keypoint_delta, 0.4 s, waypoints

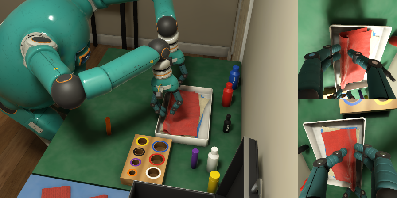R 69 763 912, 18 98 -4, -96 18 21, 14, tips 0 -9 146, 12 23 146, -12 23 147. L 100 767 1079, 17 98 -4, 96 -17 -21, 15, tips 0 9 146, 12 -23 146, -12 -23 147. Base. Camera 847, 0 62 79, 100 0 0

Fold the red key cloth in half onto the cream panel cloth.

R478468499504500499496502501t500500500i500500500m500499500 L490471524505500499497501501t500500500i500500500m500500500
